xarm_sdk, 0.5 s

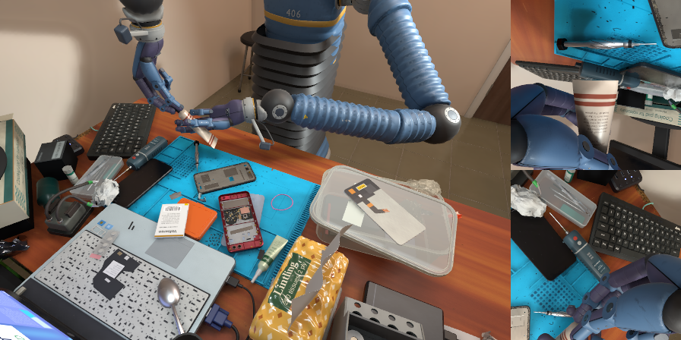R 804 -4 175, -6 54 -84, 7 -84 -55, 4, tips 15 31 144, 23 48 142, 6 51 143, -9 35 60. L 804 19 134, 86 -43 28, 22 80 56, 44, tips 15 -12 144, 24 -70 143, 7 -70 142, -9 -32 70. Camera 1224 435 521, -64 -34 -69, -48 88 1
right.set_servo_cartesian([803.8, -4.2, 175.3, -147.0, 0.9, 5.3])
right.set_gripper_position(26)
right.move_thumb(14.6, 30.9, 144.4)
right.move_index(23.5, 47.6, 141.7)
right.move_middle(6.2, 51.1, 143.1)
right.move_ring(-8.7, 35.0, 59.7)
left.set_servo_cartesian([803.6, 19.4, 134.1, 63.6, 51.2, 42.3])
left.set_gripper_position(319)
left.move_thumb(15.0, -11.8, 144.5)
left.move_index(23.5, -70.4, 142.6)
left.move_middle(6.7, -70.5, 142.1)
left.move_ring(-8.8, -31.6, 70.1)

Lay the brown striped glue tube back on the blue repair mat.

right.set_servo_cartesian([804.1, -3.4, 175.5, -146.9, 0.9, 5.4])
right.set_gripper_position(0)
right.move_thumb(14.6, 33.9, 144.4)
right.move_index(22.7, 47.4, 141.7)
right.move_middle(5.9, 44.4, 140.2)
right.move_ring(-8.7, 34.0, 61.7)
left.set_servo_cartesian([803.9, 20.1, 134.1, 63.7, 51.2, 42.4])
left.set_gripper_position(279)
left.move_thumb(15.0, -10.8, 143.5)
left.move_index(23.5, -62.4, 142.6)
left.move_middle(6.7, -64.1, 142.1)
left.move_ring(-8.8, -31.6, 70.2)
